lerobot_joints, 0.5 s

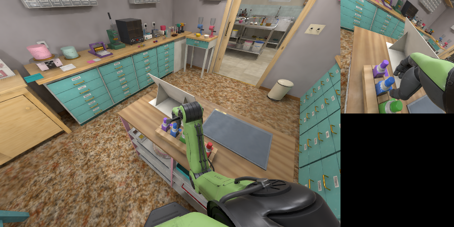R joints 20 3 130 -111 5, 495 -175 185, 4 0 -100, 100 -9 4, 39, tips 14 20 124, 24 73 126, 5 74 126, -10 42 59. Torso joints 749. Base. Head -17 46. Camera 128 -24 666, 66 -21 -72, -30 -95 0
{"j1.pos": 20.3, "j2.pos": 3.4, "j3.pos": 130.1, "j4.pos": -111.3, "j5.pos": 4.9, "grip.pos": 40, "thumb_x.pos": 14.5, "thumb_y.pos": 19.7, "thumb_z.pos": 124.3, "index_x.pos": 23.9, "index_y.pos": 72.8, "index_z.pos": 125.5, "middle_x.pos": 5.3, "middle_y.pos": 73.7, "middle_z.pos": 125.5, "ring_x.pos": -9.7, "ring_y.pos": 41.6, "ring_z.pos": 58.7, "t1.pos": 749.2, "forward.pos": 0.0, "left.pos": 0.0, "turn_left.pos": 0.0, "pan.pos": -17.3, "tilt.pos": 45.9}

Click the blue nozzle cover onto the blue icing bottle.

{"j1.pos": 17.4, "j2.pos": 3.6, "j3.pos": 138.5, "j4.pos": -112.9, "j5.pos": 5.3, "grip.pos": 100, "thumb_x.pos": 15.4, "thumb_y.pos": -11.6, "thumb_z.pos": 123.4, "index_x.pos": 23.9, "index_y.pos": 105.7, "index_z.pos": 124.7, "middle_x.pos": 5.9, "middle_y.pos": 106.2, "middle_z.pos": 125.6, "ring_x.pos": -9.7, "ring_y.pos": 40.6, "ring_z.pos": 64.7, "t1.pos": 749.2, "forward.pos": 0.0, "left.pos": 0.0, "turn_left.pos": 0.0, "pan.pos": -17.2, "tilt.pos": 45.9}
